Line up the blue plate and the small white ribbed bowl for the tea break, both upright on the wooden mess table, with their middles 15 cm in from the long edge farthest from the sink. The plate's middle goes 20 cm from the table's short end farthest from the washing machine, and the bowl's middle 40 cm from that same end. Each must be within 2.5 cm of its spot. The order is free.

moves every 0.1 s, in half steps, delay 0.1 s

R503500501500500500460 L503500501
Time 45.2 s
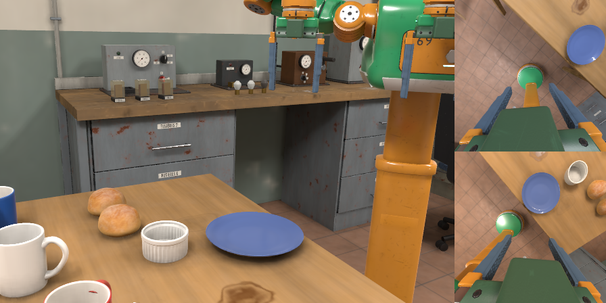C516 R536530478500600501405500530080e522479526 L595529447500600500405500530080e644472433

R501516502497504499460e503502512
R499540503491510497460e513496532
R498558504486516493461
R495568503482524490500
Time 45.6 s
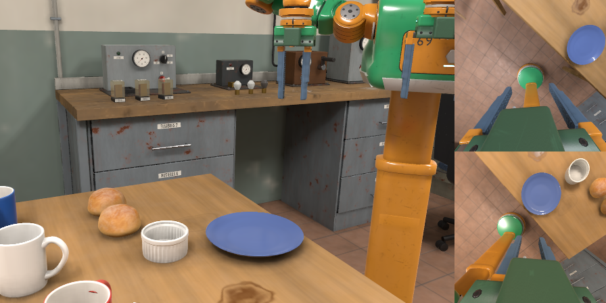C516 R536536478502600496406504535026e524479529 L595529446501600501405500530080e644472433

R496570505481528489500
R498566504478528488500
R498562501478528488500
R499556498478528488500
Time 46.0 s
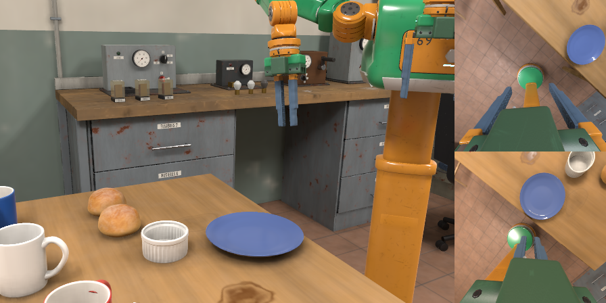C516 R534551478508598480416518552016e530475538 L595529447501600500405500530080e644472433

R499550498478528488500
R497548499478528488500
R497544499478530488500
R497542499479530490500
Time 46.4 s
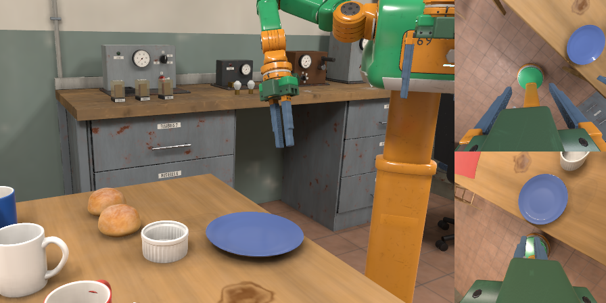C516 R532562478510592462431534564016e531476540 L595529447501600501405500530080e644472433

R497540499479528490500
R497538499478528488500
R496536498478530488500e495536510
R494534499479528490500e501548521
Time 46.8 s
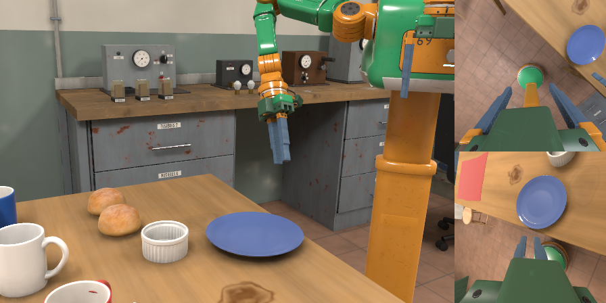C516 R531571478507584446449550570016e530479540 L595529447500600500405500530080e644472433

R497532499481528489500e506554520
R497532499480528487500e497542507
R497532499480528487500e480532480
R498532501480528487500e464528452
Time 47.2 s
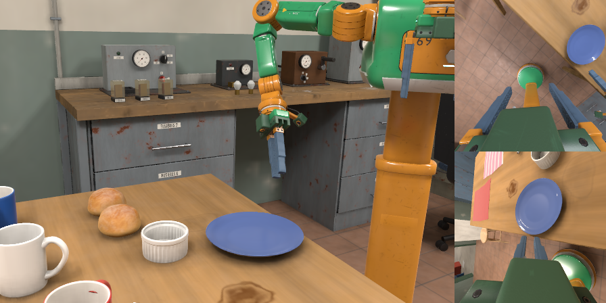C516 R529578477501573431468565569016e530490543 L596529447500600500405500530080e644472433

R494532502482530488500e458534427
R492530503482530488500
R492528503480530487500
R494526502478530488500
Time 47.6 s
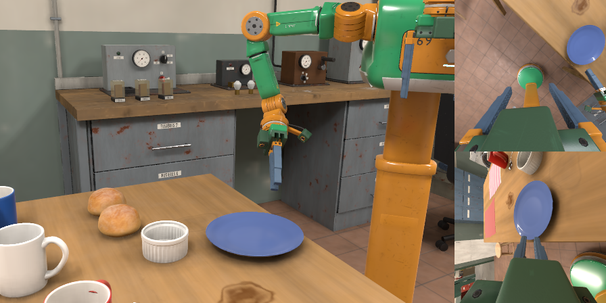C516 R527585477492562422488577563016e522497529 L595529447500600500405500530080e644472433

R494526502478530488500e505576449
R494526502479530490500e516572473
R497524502482528490500e521562489
R497518502485522491500e521546496
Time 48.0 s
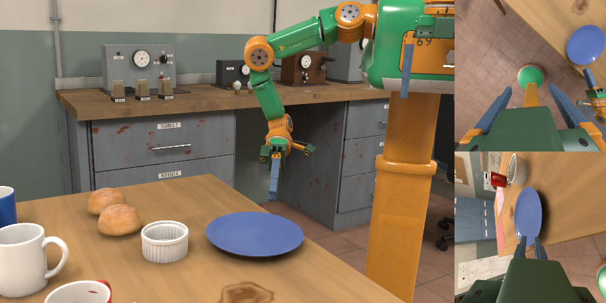C516 R526591477479550416506586550016e522513517 L595529447501600500405500530080e644472433

R497512502488516493500e516530502
hold
hold
hold
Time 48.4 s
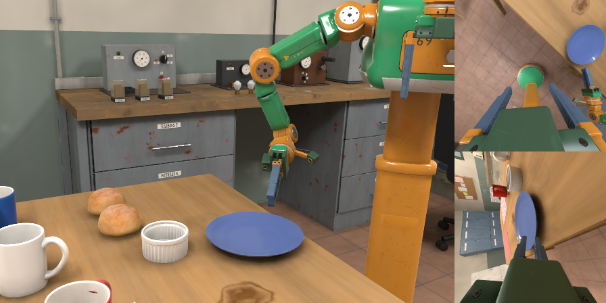C516 R525593477473545415514589543016e525520517 L595529447501600500405500530080e644472433

hold
hold
R504500502
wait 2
R490518495501500502500
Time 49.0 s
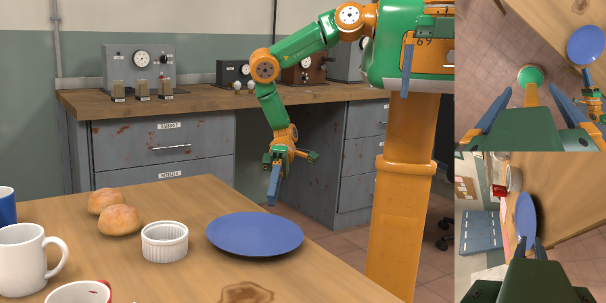C516 R525593477473545415514589543016e525520517 L595529447501600500405500530080e644472433

R477534486504500502500e509516499
R479532478504500502500e508512502
R486520475e504506500
R494510476501500502500 L504500502
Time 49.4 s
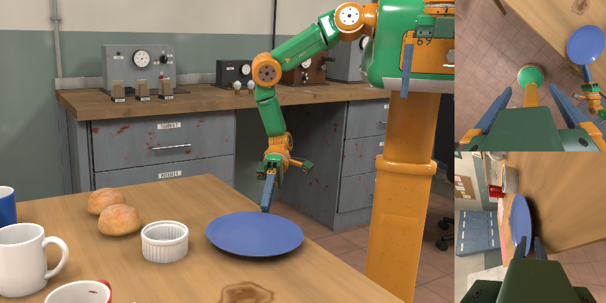C516 R521599474473546416513589544016e526523516 L595529447501600500405500530080e644472433

R497502481
R498498489
hold
hold
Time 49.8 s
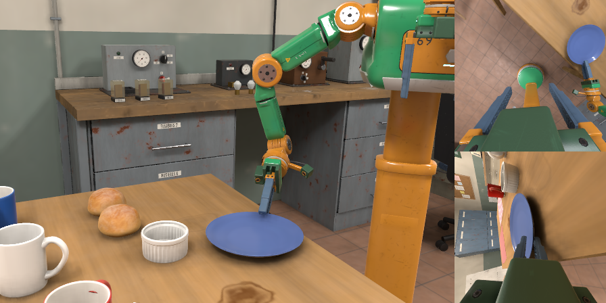C516 R519600470472546416512589545016e526523516 L596529447501600500405500530080e644472433

hold
R503498501500500500484
hold
hold
hold
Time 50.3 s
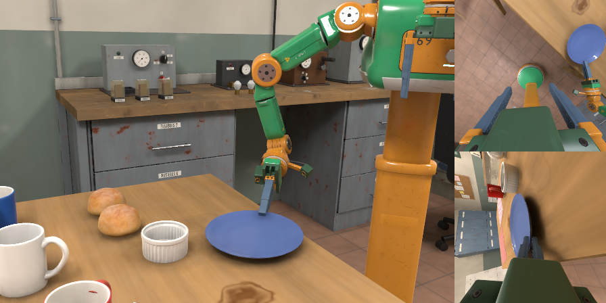C516 R519600470472547416513588545004e526523516 L596529447501600500405500530080e644472433

R501496502
R501480502497500502500
R499462506
R493448514492500503500
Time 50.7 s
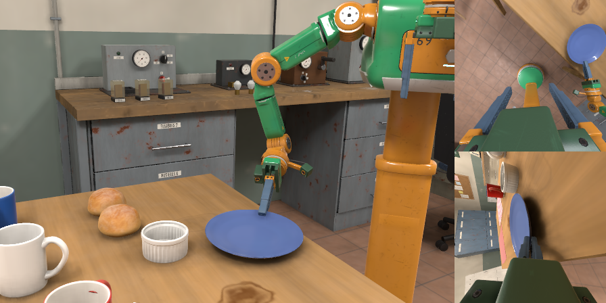C516 R519599470473547416513588545003e526521516 L595529447501600500405500530080e644472433

R489448519
R493466514494502502500
hold
R503496501497500502500
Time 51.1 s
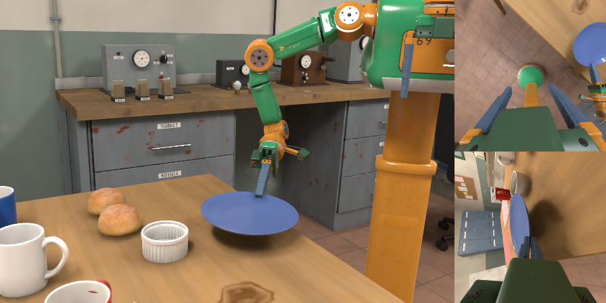C516 R517590473472545415512589543003e523514519 L595529447501600500405500530080e644472433

hold
R500496504497502502500
R487498528496510500500
R473498553496520498500
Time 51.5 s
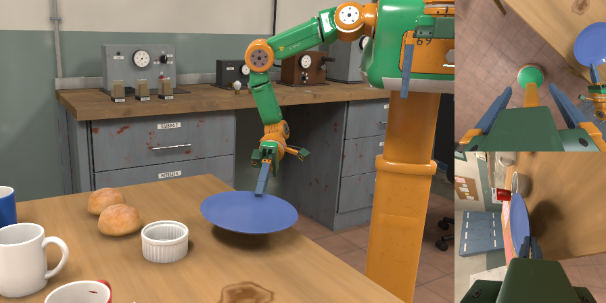C516 R517590473471544415512590543003e523514520 L595529447501600501405500530080e644472433

R462498574498530497500
R456500586498534497500
R453500590499536498500
R452502591501536497500
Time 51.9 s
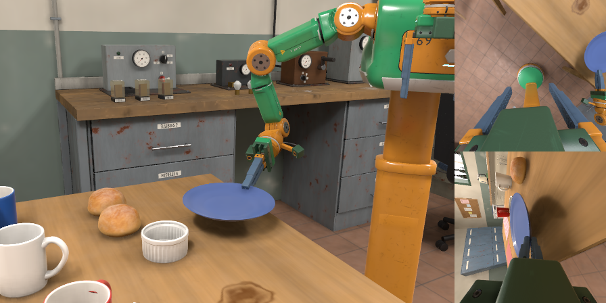C516 R510590488456544422522590538003e524516522 L595529447501600500405500530080e644472433

R453512590500536496500
R457524585499532498500
R471536562500524500500
R485544536500514500500
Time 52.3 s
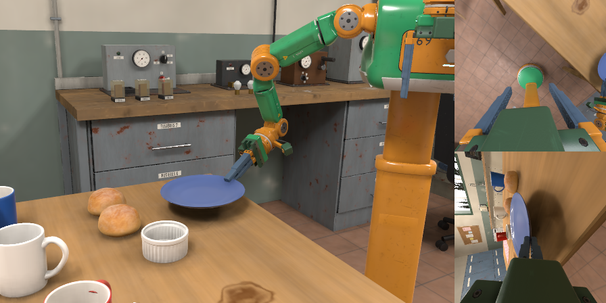C516 R500592506439545435533589531003e527520525 L595529447501600501405500530080e644472433

R495536515
R500522507498502501500
R502510503
hold
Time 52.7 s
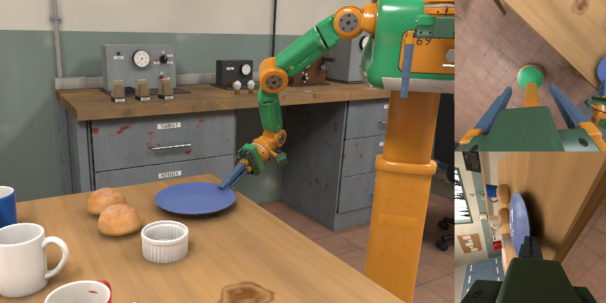C516 R497600511435545438535589528003e533527526 L596529447501600500405500530080e644472433

hold
hold
R501500502502502499510
R503500501502502499509
hold
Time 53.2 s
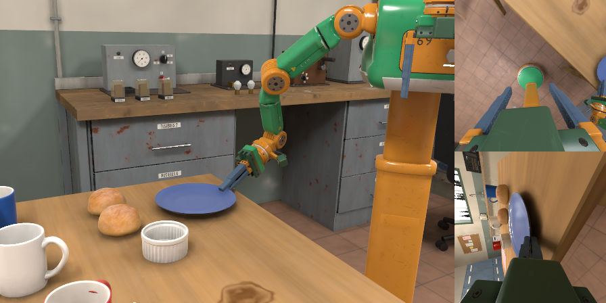C516 R497600511435545439535589528008e533528526 L596529447501600500405500530080e644472433

R504506502
R511500510
R525490524
R533472533
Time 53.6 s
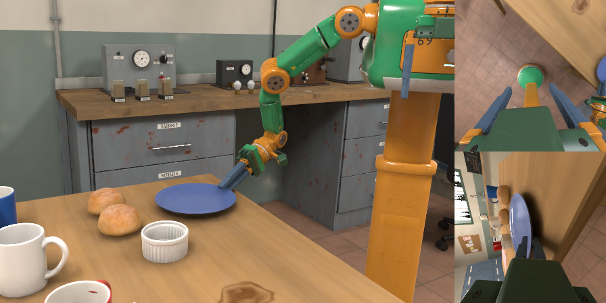C516 R497599511434545439535589528012e533527526 L596530447501600500405500530080e644472433

R531450530
R521454517498500501500
R509476506
R503492501
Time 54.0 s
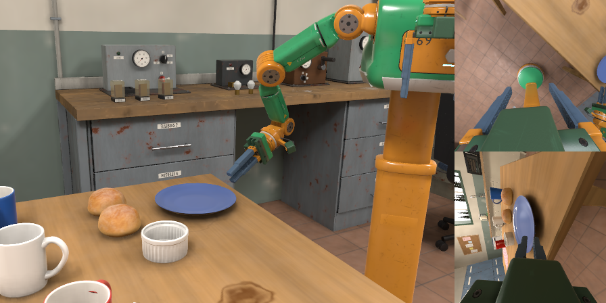C516 R503592517435546440536589529012e530523529 L596529447501600500405500530080e644472433

hold
hold
hold
L504504502
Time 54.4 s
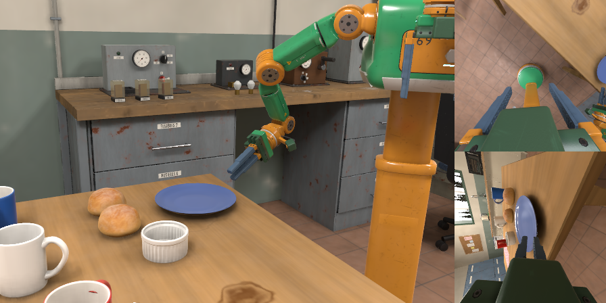C516 R503591517435545439535589529012e530522529 L595529447501600500405500530080e644472433

Re494500502 L503510501e498510501
L503514501e498516501
R500498500e488502500 L503516501e498518501
Re488502500 L501520502e498522501
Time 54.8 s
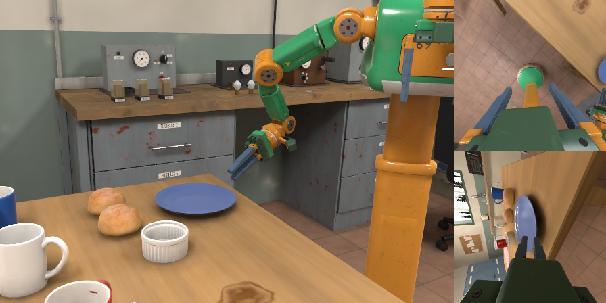C516 R504591517435545439535589529012e529523529 L596532447501600500405500530080e644474433

Re488504500 L501526502e498526501
R501496502e487504499 L503530501e498530501
Re486504500 L503534501e498534501
Re486506500 L503536501e498536501
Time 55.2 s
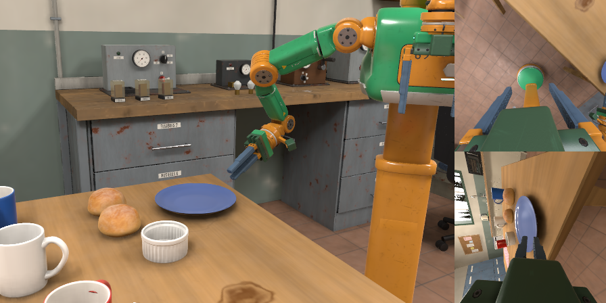C516 R503591517435546440535589529012e526523529 L595538447501600500405500530080e644479433

Re488506500 L503538501e498538501
Re488506500 L503540501e500540500
R500498500e490506499 L504544502e498544501
Re490506499 L504544502e498544501
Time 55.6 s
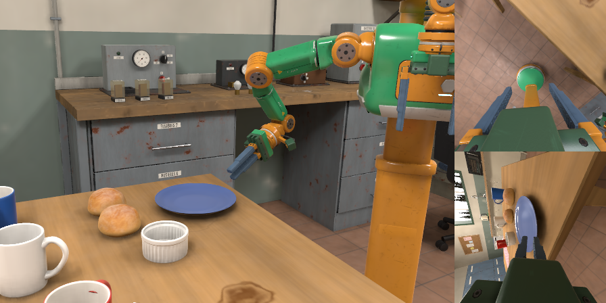C516 R504591517435546440535589529012e524524529 L595546447501600500405500530080e644487433

Re492508498 L503544501e497546499
R500498500498500501500e493506497 L503544501e497544499
Re494506499 L503546501e497542499
Re496506498 L503546501e497542499
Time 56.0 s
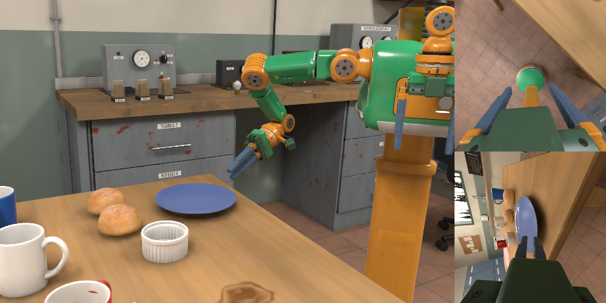C516 R503591517435546440536589529012e522525529 L596556447501600500405500530080e644497433

Re498506497 L503544501e497542499
Re498506497 L501542502e498542501
Re500508496 L501540502e498542501
R500500500498500501500e501508494 L503536501e498540501
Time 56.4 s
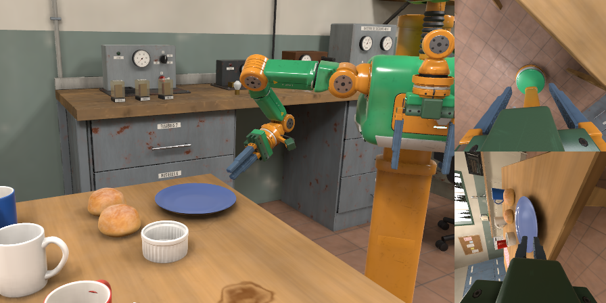C516 R504591517435546439536589529012e521526528 L595565447501600500405500530080e644506433

Re501508494 L503534501e499536503
Re503508493 L503530501e499534503
Re503506493 L503528501e498530501
Re501506494 L503524501e498526501
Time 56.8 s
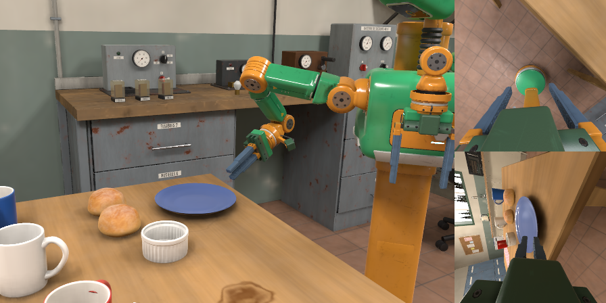C516 R503591517435546439536589529012e521527527 L596572447501600500405500530080e644514433

Re502506496 L501520502e498520501
R501502502 L501516502e498516501
L501512502e497512499
hold
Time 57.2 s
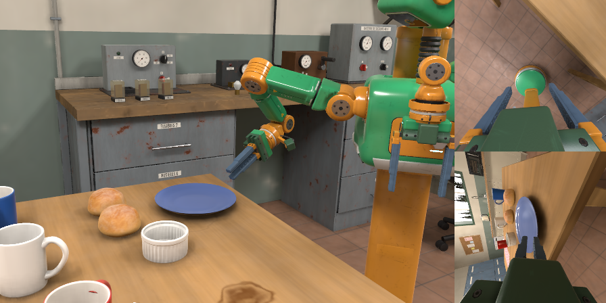C516 R503591517435546439535589529012e522528525 L595576447501600500405500530080e644518433

hold
hold
R490498470507496500528
R476496437517490501500
R466492415524484501500
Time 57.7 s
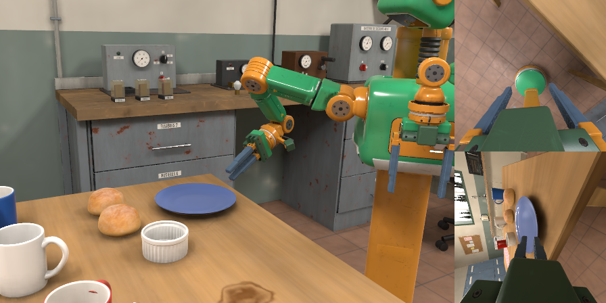C516 R502591515435546439535589531025e522525524 L595577447501600500405500530080e644519433

R463492405528482499500
R460492402529480498500e540428422
R463492405531480499500e542446418
R468496418528482499500e539460453
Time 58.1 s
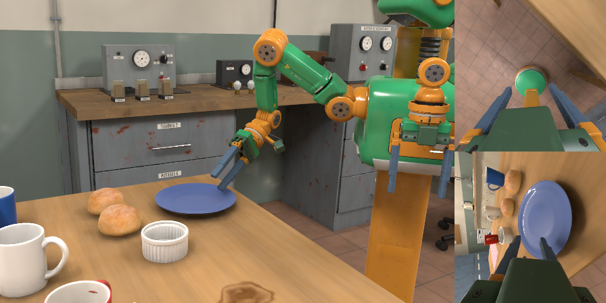C516 R493589495443559443531580551040e529508511 L595577447501600500405501530080e644519433

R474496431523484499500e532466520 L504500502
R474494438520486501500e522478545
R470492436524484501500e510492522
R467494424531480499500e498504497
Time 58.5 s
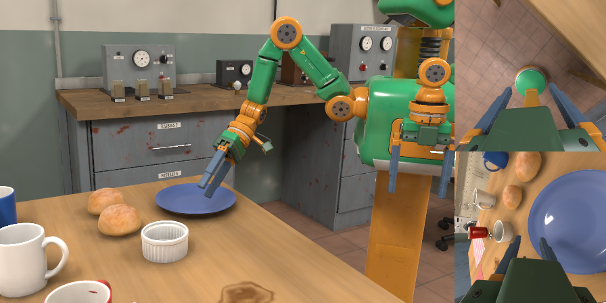C516 R487589479450569448526569567040e536500510 L596577447501600500405500530080e644519433

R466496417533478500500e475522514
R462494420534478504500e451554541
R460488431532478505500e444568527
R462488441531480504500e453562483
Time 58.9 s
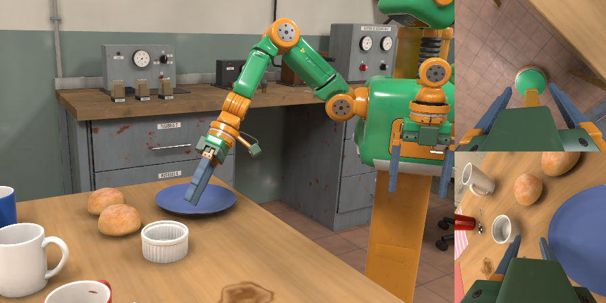C516 R480588462458581459515550585040e532505514 L596577446500600500405500530080e644519433

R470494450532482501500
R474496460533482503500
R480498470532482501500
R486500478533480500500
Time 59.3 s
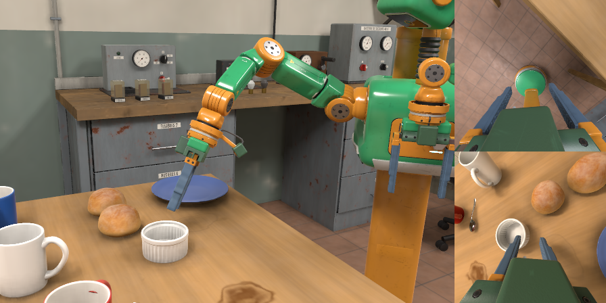C516 R473587451463589475502528596040e524516505 L596577447500600500405500530080e644519433

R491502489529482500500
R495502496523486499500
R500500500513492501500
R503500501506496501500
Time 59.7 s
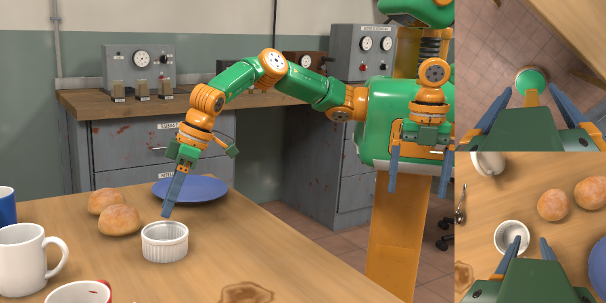C516 R471587447467594490489507599040e525521492 L596577447501600500405500530080e644519433

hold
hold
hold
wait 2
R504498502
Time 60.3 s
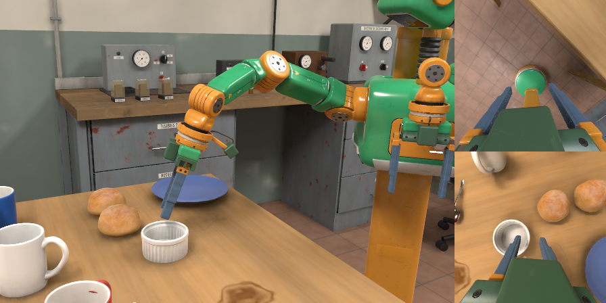C516 R471588447467594491488505599040e525521490 L596577447501600500405500530080e644519433

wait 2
R500520500
R498542497497500499500
R497546495
R498538497
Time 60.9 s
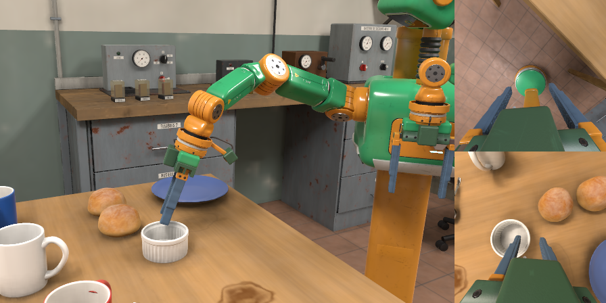C516 R471592446467594491488505599040e524524489 L596577447500600500405500530080e644519433

R502520499
R503504501
hold
hold
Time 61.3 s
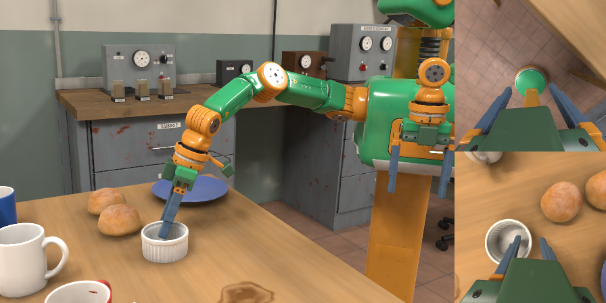C516 R470597445467594490488506599040e524527488 L596577447501600500405500530080e644519433

R504500502500500500460
hold
hold
hold
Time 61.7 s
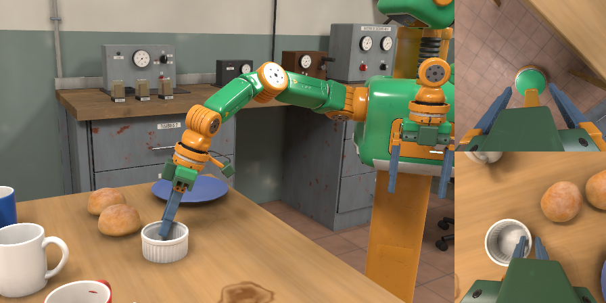C516 R470598445467594490488506599008e524527488 L596577447501600500405500530080e644519433

R502496503
R505486504
R509474503
R520468509
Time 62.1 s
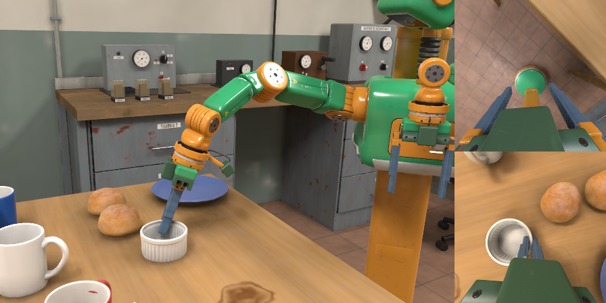C516 R470597446467594491488506599006e524527488 L595577447501600500405500530080e644519433

R526468511
R520480509
R510492505
hold
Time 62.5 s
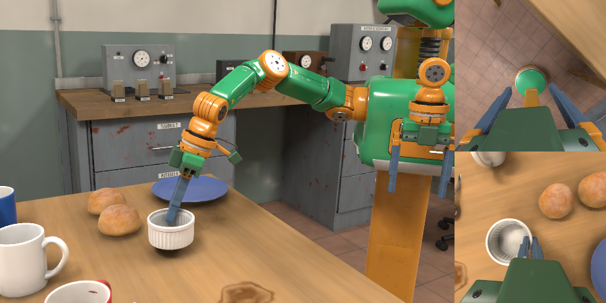C516 R473591447467594491488506599006e525521492 L596577447501600500405500530080e644519433

hold
R528498513498494501500
R556498524498490501500
R579496534497486499500
